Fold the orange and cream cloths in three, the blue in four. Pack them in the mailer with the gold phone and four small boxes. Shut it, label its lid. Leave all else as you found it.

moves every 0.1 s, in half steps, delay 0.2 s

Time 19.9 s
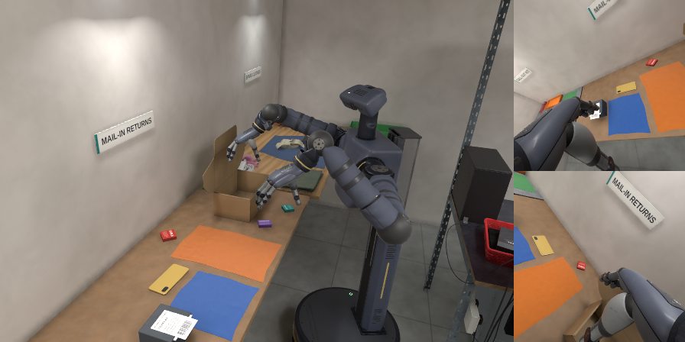C524 R492648605500600500400500493096t515488623i521606624m504606625r487607622l472604602e530621685 L522637495500600500600500507096t515512623i521394624m504394625r487393622l472396602e600640467

hold
R514494524500514500500 L498496488500492502500
R527492545500528502500 L494496478498486504500
R533490555502532502500e521470530 L493494474498482504500
R533488553502532502500e531448529 L496494476498482502500
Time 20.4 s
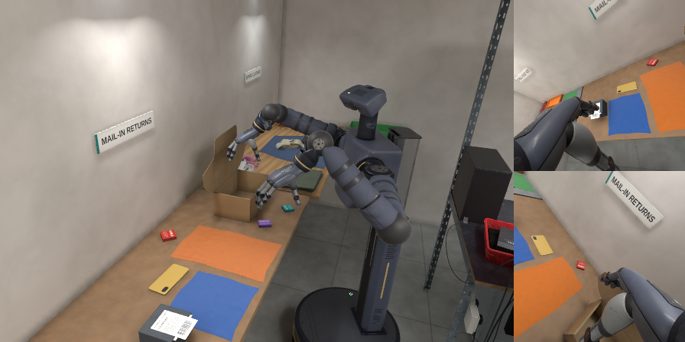C524 R494648608500600500400500500096t515488623i521606624m504606625r487607622l472604602e531620687 L521637493499600500599501510096t515512623i521394624m504394625r487393622l472396602e601640467

R531488553502532502500e537440529 L493494474498482502500
R531490553502532500500e541442527 L491494472498484504500
R531490553502534500500e542444523 L491494474498484504500
R531490553502534502500e544446521 L494494476496482504500
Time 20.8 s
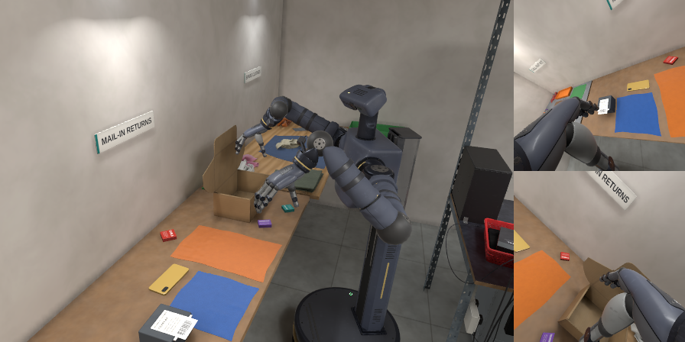C524 R500646619498600501402498522096t515488623i521606624m504606625r487607622l472604602e536611692 L520636488497600499598503522096t515512623i521394624m504394625r487393622l472396602e600640467

R531490553502532502500e546446519 L494494476496482504500
R531490553502532500500e550448517 L493494474498484504500
R531488551502532500500e552450513 L491494474498484504500
R531488551502532500500e552452511 L491496474498482504500
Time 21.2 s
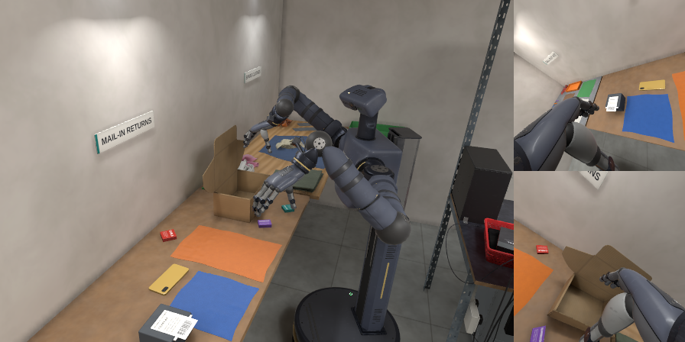C524 R506644630497600502411496545096t515488623i521606624m504606625r487607622l472604602e546599697 L518635482495600496594506534096t515512623i521394624m504394625r487393622l472396602e600640467

R531490553502532502500e554454511 L491494474498482504500
R531490553502532502500e554460509 L494494476498482502500
R531490553502532500500e544474511 L494494476498484502500
R531490553502534500500 L493496474498484504500
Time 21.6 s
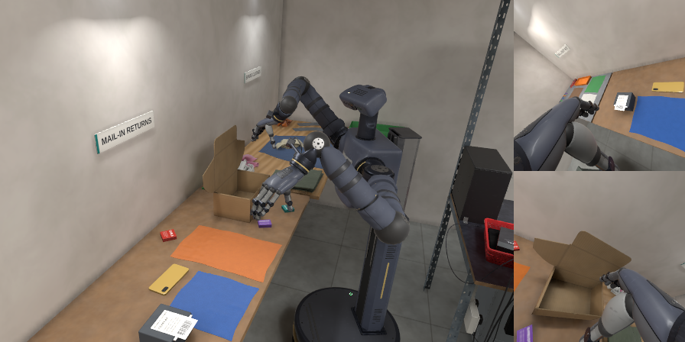C524 R514642643497600504426495568096t515488623i521606624m504606625r487607622l472604602e561587701 L516634476492600494588510547096t515512623i521394624m504394625r487393622l472396602e598640467

R531490553502534502500 L491496474498482504500
R531490551502532502500 L492496476496482504500
R529490551502532500500 L492494476496484504500
R531490553502532500500 L493494474498482504500
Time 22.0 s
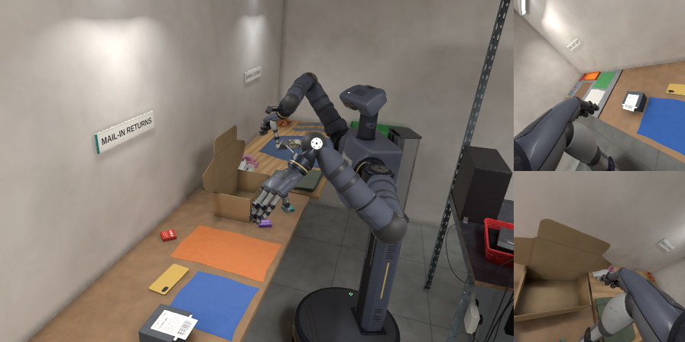C524 R520640654497600505443494582096t515488623i521606624m504606625r487607622l472604602e566586704 L515633471491599492581512557096t515512623i521394624m504394625r487393622l472396602e597640468

R531490553502532500500e530500521 L493494474498482502500
R531490553502532502500e540490515 L492496476498482502500
R531490551502532502500e548482511 L491496474498484504500
R529492549502530500500e550482507 L494496476498484504500
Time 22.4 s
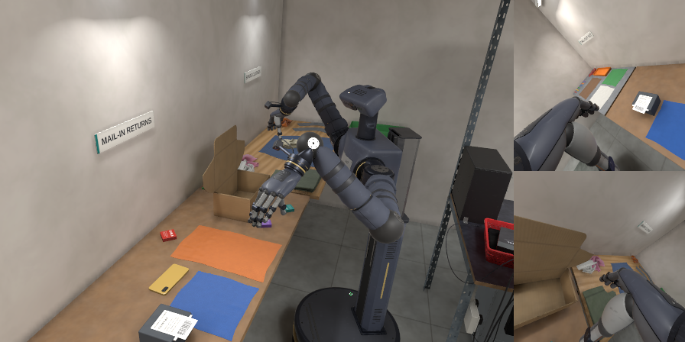C524 R528638667498600507468493594096t515488623i521606624m504606625r487607622l472604602e574586711 L513632465490599489572515568096t515512623i521394624m504394625r487393622l472396602e594639468

R519494530502520500500e532488501 L498496484498490502500
R506498510
L498500500
hold
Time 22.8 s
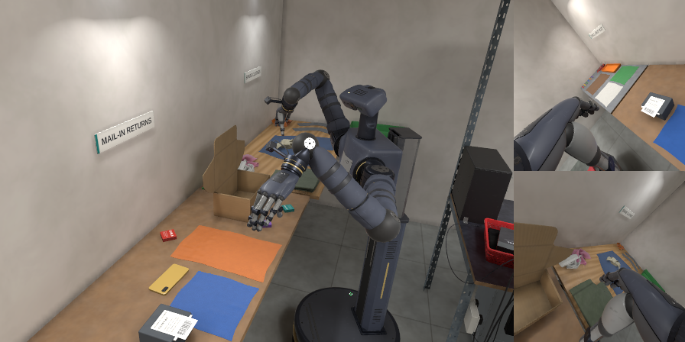C524 R532636675498600508485492598096t515488623i521606624m504606625r487607622l472604602e581584712 L512631461489599487565517574096t515512623i521394624m504394625r487393622l472396602e593639469

hold
hold
hold
R498502496498500500500
R498508488494500500500
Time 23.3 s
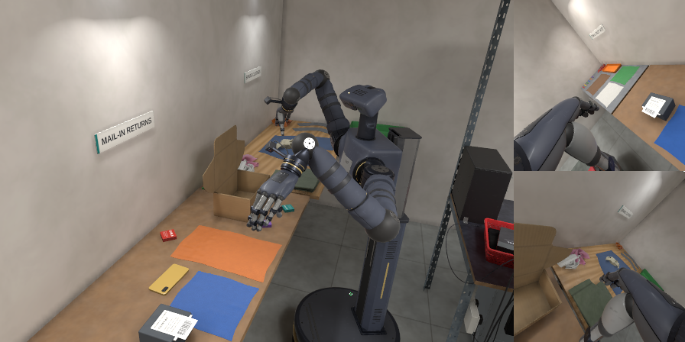C524 R532636675498600509485491598096t515488623i521606624m504606625r487607622l472604602e581583712 L511631461489598487565517574096t515512623i521394624m504394625r488393622l472396602e593639469

R498516480490498498500
R499522472484498498500
R499528462480498498500e490502496
R501534452476500498500e488500494
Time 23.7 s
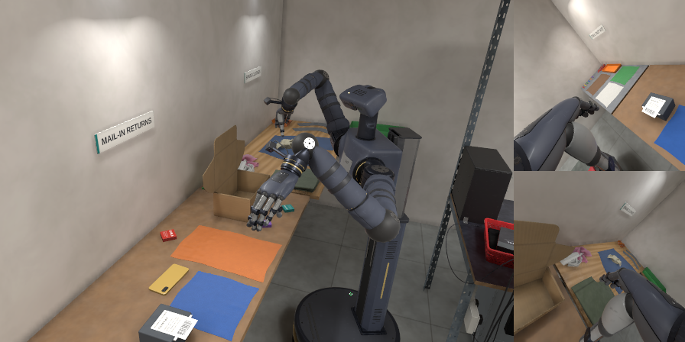C524 R532639671499600503484497599096t515488623i521606624m504606625r487607622l472604602e579584712 L511631461489598487565517574096t515512623i521394624m504394625r487393622l472396602e593639469

R503538442472500497500e484502494
R505538434466502495500e480506496
R508540426462504493500e478510496
R514540416458508489500e474512497
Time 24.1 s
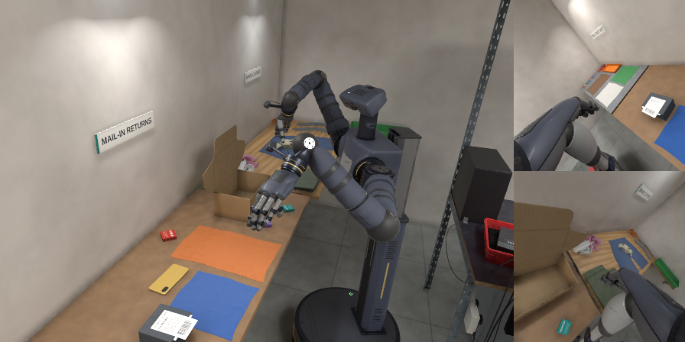C524 R532646659501599484484516597096t515488623i521606624m504606625r487607622l472604602e575584710 L511631461489598487565517574096t515512623i521394624m504394625r487393622l472396602e593639469

R522536408454512487500e472512495
R526530399452516485500e470514497
R532524393450520481500e468516495
R534518389448524477500e468518495
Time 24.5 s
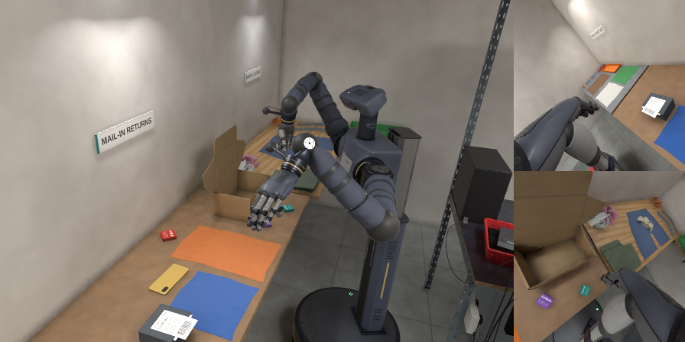C524 R536654639506588454494547588096t515488623i521606624m504606625r487607622l472604602e569587709 L511631461489598487565517574096t515512623i521394624m504394625r487393622l472396602e593639469

R536508387445530471500e466520495
R536494387445536465500e464524497
R532482389447542461500e462528495
R526474393447546455500e462530495
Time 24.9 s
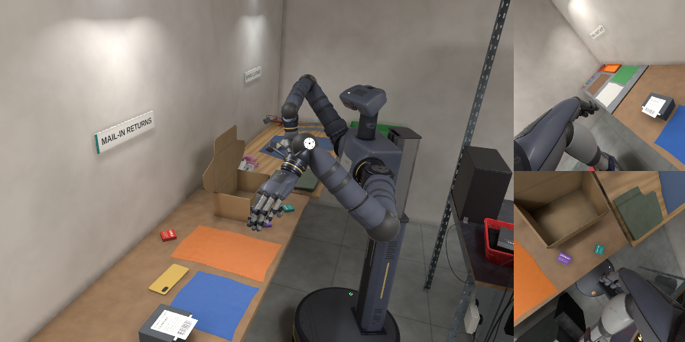C524 R544656614507563423521575563096t515488623i521606624m504606625r487607622l472604602e562590706 L511631460489598487565517574096t515512623i521394624m504394625r487393622l472396602e593639469

R518466400449550449500
R506460408453554445500
R494456418457558439500
R483458428461560435500
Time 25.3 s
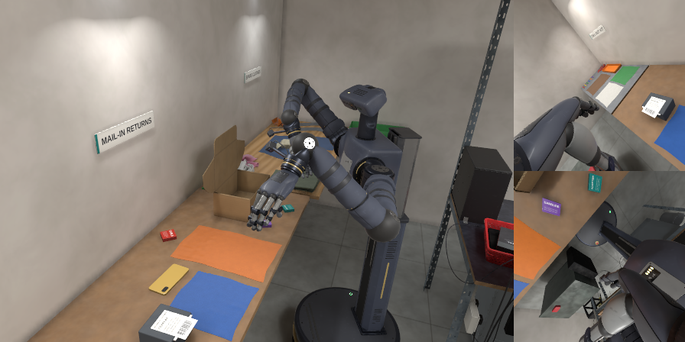C524 R548649590491530405563576518096t515488623i521606624m504606625r487607622l472604602e554596704 L511631460489598487565517574096t515512623i521394624m504394625r487393622l472396602e593639469

R471464441465562431500
R459472455469562427500
R449482467472562425500
R446496477476564422500
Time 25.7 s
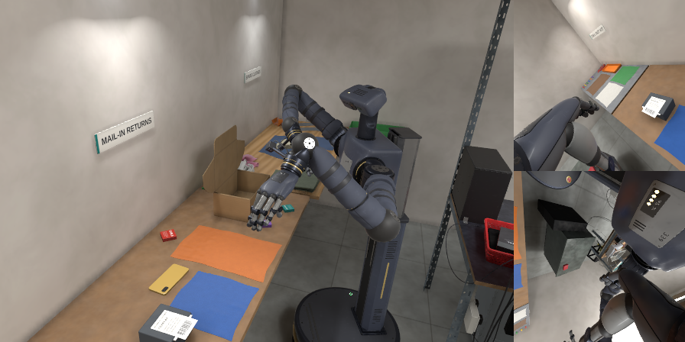C524 R542640575459517411588535466096t515488623i521606624m504606625r487607622l472604602e546604702 L511631460489598487565517574096t515512623i521394624m504394625r487393622l472396602e593639469

R446506487480562424500
R452514493483560426500
R456520501485558428500
R462528507487556432500
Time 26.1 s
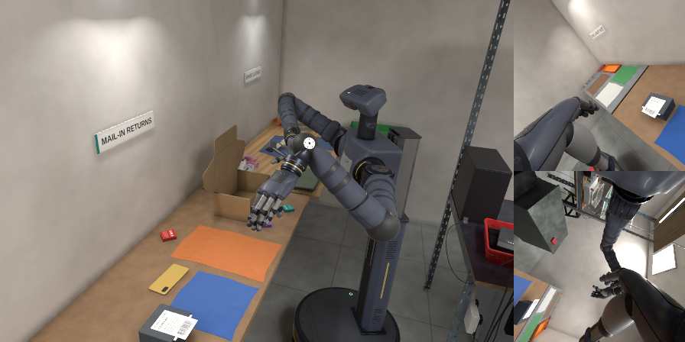C524 R529640572436536432566480427096t515488623i521606624m504606625r487607622l472604602e539613699 L511631461489598487565517574096t515512623i521394624m504394625r487393622l472396602e593639469

R470532513489556434500e474544483
R478538518491554436500e476546480
R484542524493552440500e480540480
R491544528495552444500e482536480
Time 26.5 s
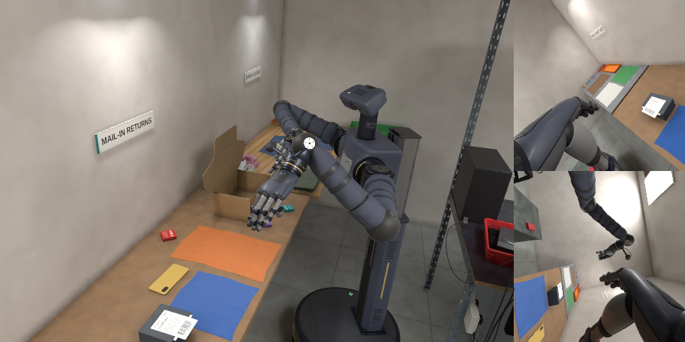C524 R522648574438564455512451413096t515488623i521606624m504606625r487607622l472604602e534623696 L511631460489598487565517574096t515512623i521394624m504394625r487393622l472396602e593639469

R495546532497550448500e484538480
R503546534499548452500e484538482
R507544538501544456500e490530482
R511542540505542462500e490528484
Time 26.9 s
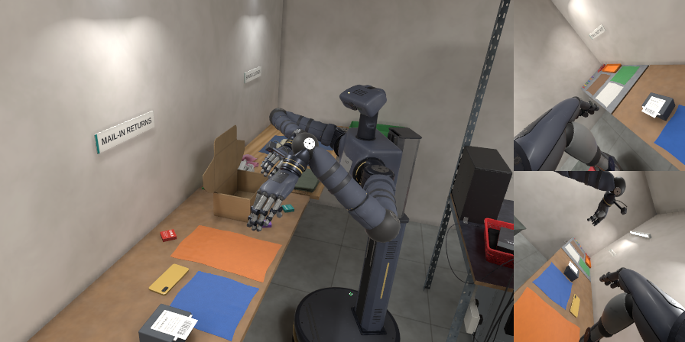C524 R521657580453584471465452419096t515488623i521606624m504606625r487607622l472604602e531629693 L511631460489598487565517574096t515512623i521394624m504394625r487393622l472396602e593639469

R515538540505540466500e490534484
R517534538505536468500e492534486
R517530536507534472500e492526486
R517526536510530476500e494524484
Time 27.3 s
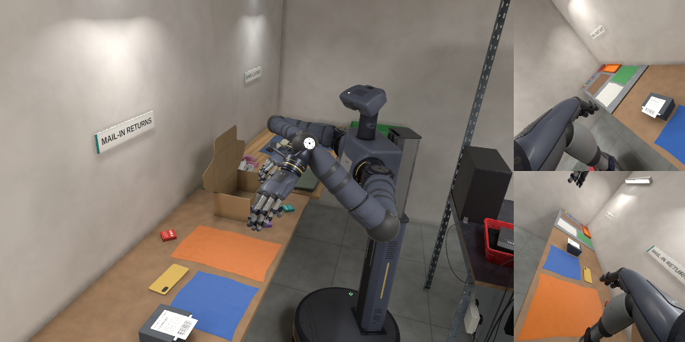C524 R524667589474595484429470436096t515488623i521606624m504606625r487607622l472604602e528637690 L511631461489598487565517574096t515512623i521394624m504394625r487393622l472396602e593639469

R517522534508526480500e496524490
R517518530508524484500e494520490
R515514526508520486500e496514490
R512512522506516488500e498514494
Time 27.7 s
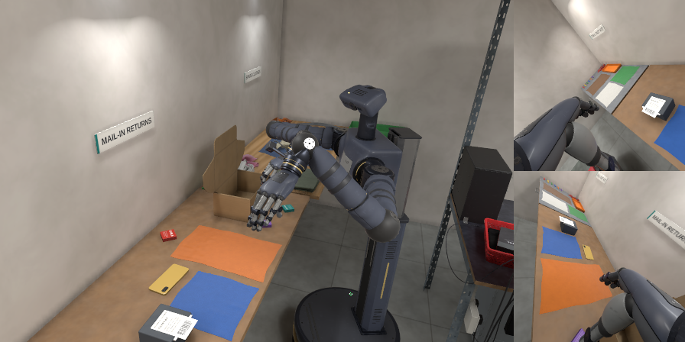C524 R529673598491599494411490456096t515488623i521606624m504606625r487607622l472604602e527643687 L511631460489598487565517574096t515512623i521394624m504394625r487393622l472396602e593639469

R508508518506512492500e498512496
R506506514504508494500
R506504508502506496500
hold
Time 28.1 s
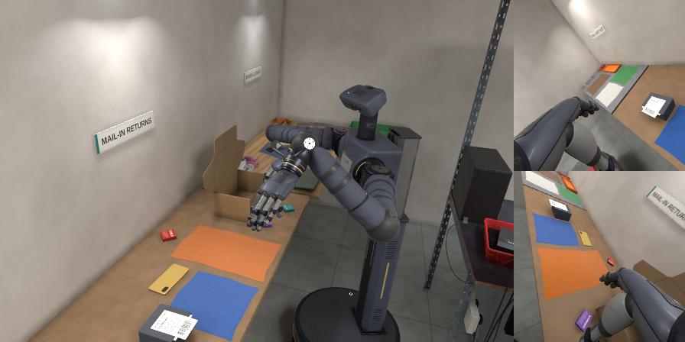C524 R531676603499600499406498466096t515488623i521606624m504606625r487607622l472604602e527646686 L511631460489598487565517574096t515512623i521394624m504394625r487393622l472396602e593639469

hold
R500500500502500500500
hold
hold
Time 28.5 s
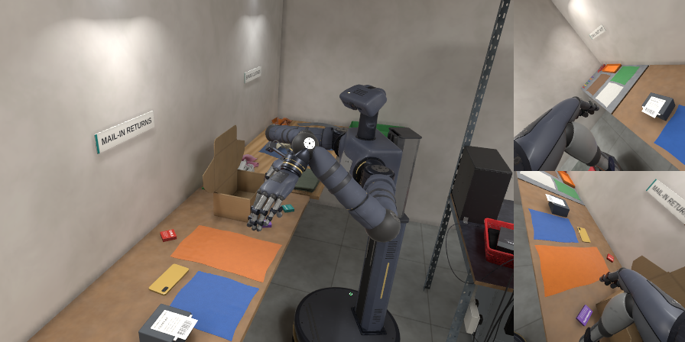C524 R532676604500600500405500468096t515488623i521606624m504606625r487607622l472604602e527646685 L511631460489599487565517574096t515512623i521394624m504394625r487393622l472396602e593639469

L505514530500514498500t500498500i500501500m500501500r500502500l500501501
L507530560500528496500t500492502i500504501m500502500r500505500l500503502
R500498502 L507538570502532496500t500496501m500504500
L507538570502534496500t500489503i500507502m500506500r500505500l500504502
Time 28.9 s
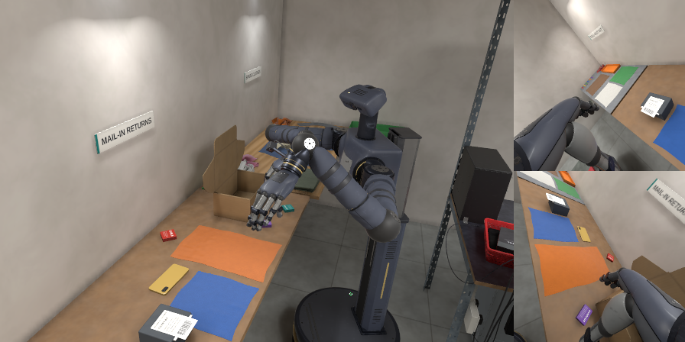C524 R532676604500600500405500468096t515488623i521606624m504606625r487607622l472604602e527646685 L512633465489599487570517569096t515511623i521395624m504394625r488394622l472396603e595640468

L507538570502534496500t500499500i500503500m500503500l500502501
L507536570502534496500t500496500i500503500m500500501r500504500l500503502
L507536570502534494500t500489501i500505501m500502500
R500500500 L507536570502532494500t500498499i500504500m500505500r500504500
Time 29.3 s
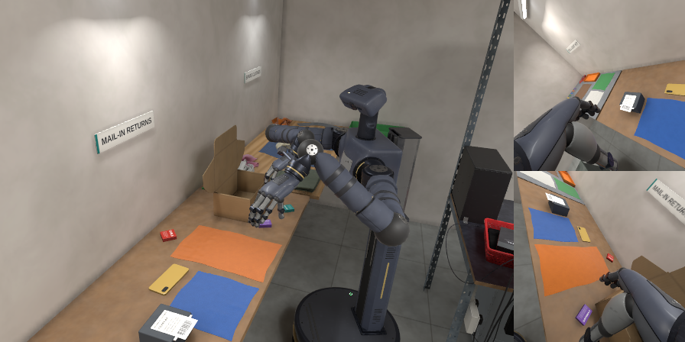C524 R532676604500600500405500468096t515488623i521606624m504606625r487607622l472604602e527646685 L513642480489599491586514550088t515503625i521402626m504399625r488400622l472400605e601642467

L507538570502532496500m500504499r500503500l500502501
L507538570502534496500t500502499m500505500r500505500l500503501
L507538570502534496500i500502499m500505500
L507536570502534496500t500493500i500503500m500502500r500505500l500503501
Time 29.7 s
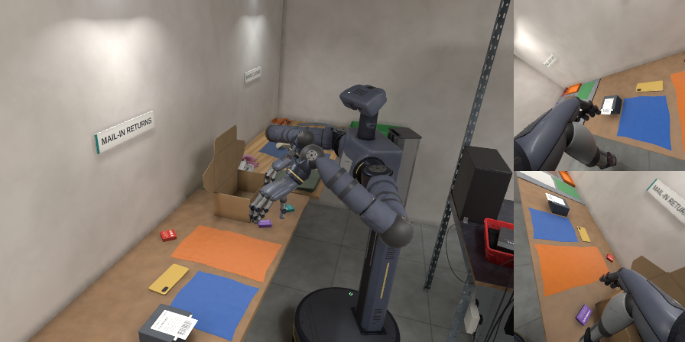C524 R532676604500600500405500468096t515488623i521606624m504606625r487607622l472604602e527646685 L515650495491599494596510527081t515500625i521406626m504403625r488404622l472404607e603643467

L507536570502534496500t500482500i500508501m500504500l500502501
L507538570502532494500t500497500i500505500m500505500r500504500l500504502
L507538570502532494500t500501500r500503500
L507538570502534496500t500503499i500502499m500505500r500505500l500505501
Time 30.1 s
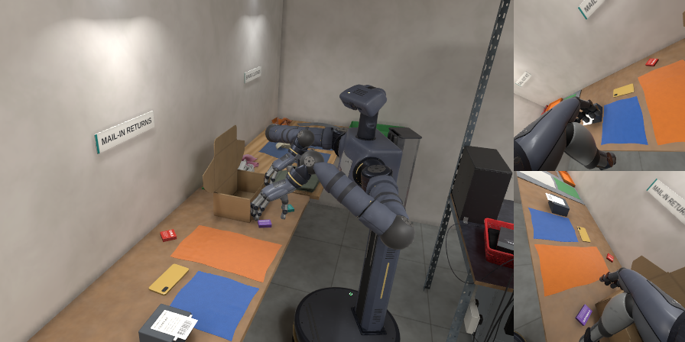C524 R532676604500600500405500468096t515488623i521606624m504606625r487607622l472604602e527646685 L517658511493600497600507502066t515489625i521411626m504407625r488409621l472407608e602644467

L505536570502534496500t500501500i500500499m500501500e480504500
L507536570502534496500t500491500i500504500m500502500r500505500l500504500
L507536570500534496500t500497500m500503500
L507538572500532496500t500495500i500504501m500502500r500504500l500504500
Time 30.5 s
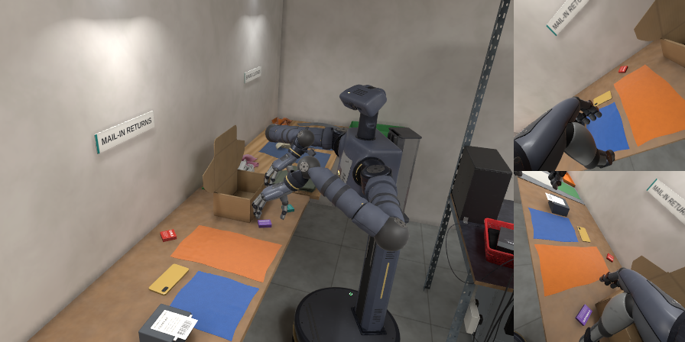C524 R532676604500600500405500468096t515488623i521606624m504606625r487607622l472604602e527646685 L518666526496600499597503477064t515492625i521414625m504412625r488414621l472413609e597645468

L505538572502532496500t500487499i500509500m500506500
L505536564502530496500t500499500i500503500
L505520540502520498500t500501500m500501500
L502506514t500506500m500502500
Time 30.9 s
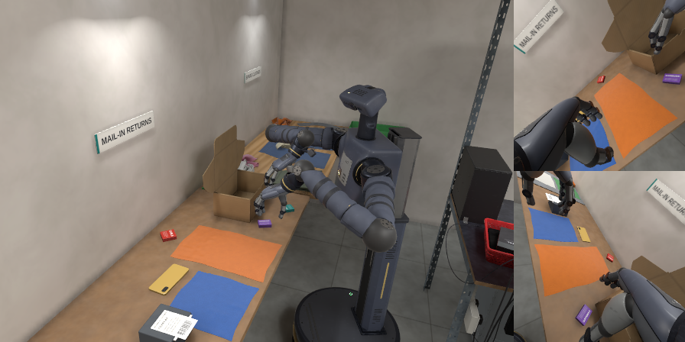C524 R532676604500600500405500468096t515488623i521606624m504606625r487607622l472604602e527646685 L520674542499600500589501454049t515482624i521421626m504416625r488418622l472417609e589649470

hold
L500500498500500500500
L500500500
hold
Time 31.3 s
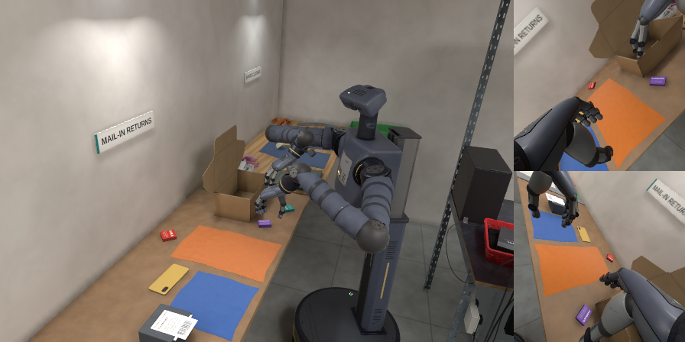C524 R532676604500600500405500468096t515488623i521606624m504606625r487607622l472604602e527646685 L520676545500600500586501448052t515486624i521420625m504419625r488419622l472417609e588650470

B500500504
B500500512
B500500522
L502500496 B500500532
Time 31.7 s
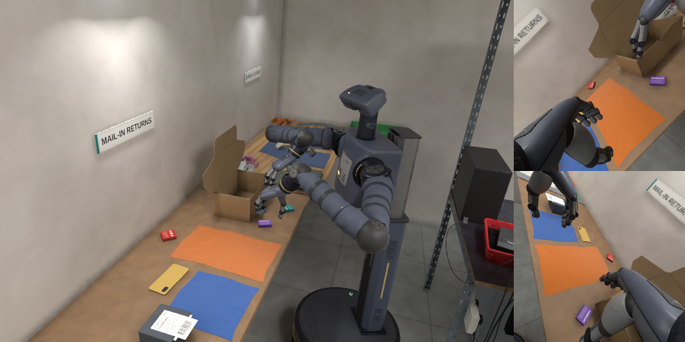C524 R532676603500600500406500467096t515488623i521606624m504606625r487607622l472604602e526646684 L521676544500600500586500449052t515486624i521420625m504419625r488419622l472417609e589650470

B500500540
R500500498 B500500547
B500500553
R502500498 B500500560
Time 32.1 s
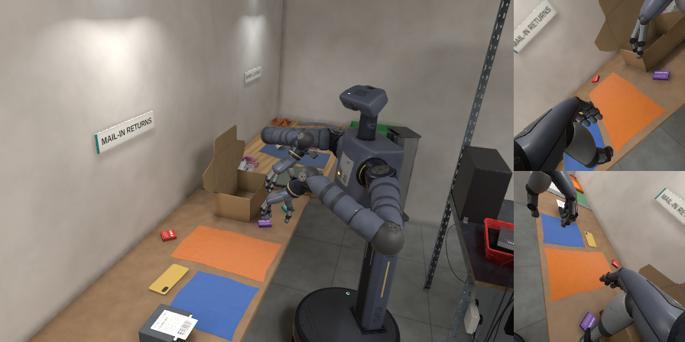C524 R532676595500600500409500459096t515488623i521606624m504606625r487607622l472604602e520646676 L526676535500600500590500456052t515486624i521420625m504419625r488419622l472417609e600650467

B500500566
L502500498 B500500571
B500500575
B500500579
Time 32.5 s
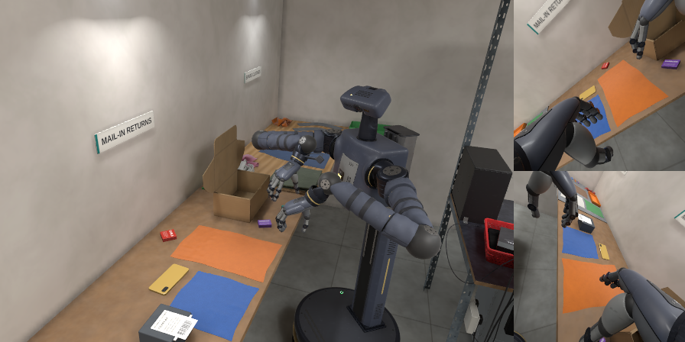C524 R536676578500600500417500444096t515488623i521606624m504606625r487607622l472604602e509646656 L540676519500600500596500473052t515486624i521420625m504419625r488419622l472417609e625650465

B500500581
L502498500500498500500 B500500582
B500500582
B500500582
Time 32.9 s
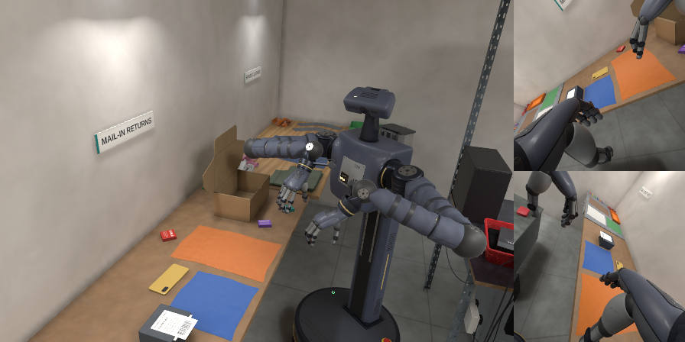C524 R546676555500600500435500424096t515488623i521606624m504606625r487607622l472604602e500646619 L567676499500600500600500499052t515486624i521420625m504419625r488419622l472417609e667650471

B500500580
B500500577
B500500573
L498500502 B500500569
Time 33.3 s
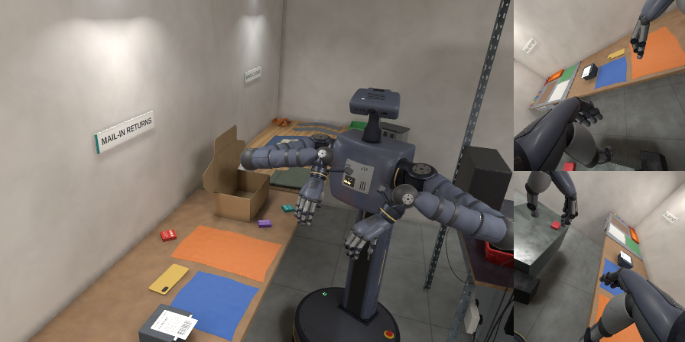C524 R559676539500600500453500412096t515488623i521606624m504606625r487607622l472604602e500646595 L591676488500600500598500522052t515486624i521420625m504419625r488419622l472417609e692650480

B500500564
B500500557
B500500550
B500500542
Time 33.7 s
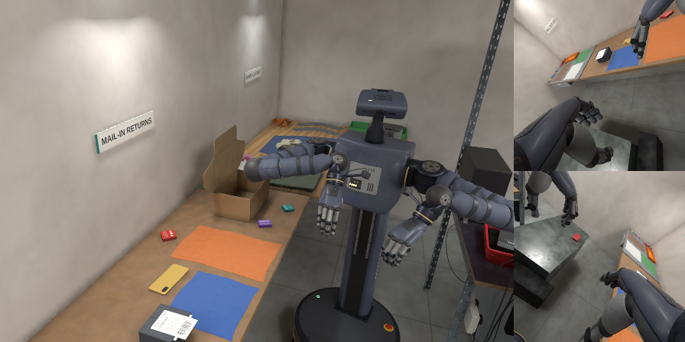C524 R575676527500600500472500404096t515488623i521606624m504606625r487607622l472604602e505646569 L617676483500600500591500542052t515486624i521420625m504419625r488419622l472417609e716650497

L498500500 B500500534
B500500526
R498500500 B500500517
R496500502 L496500500500502500500 B500500508
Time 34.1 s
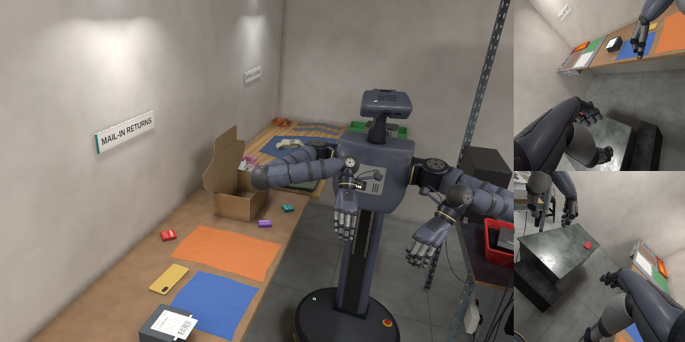C524 R587676520500600500486500401096t515488623i521606624m504606625r487607622l472604602e512646551 L634676483500600500584500554052t515486624i521420625m504419625r488419622l472417609e732650511

B506500502
B518500500
B533500499
B546500499
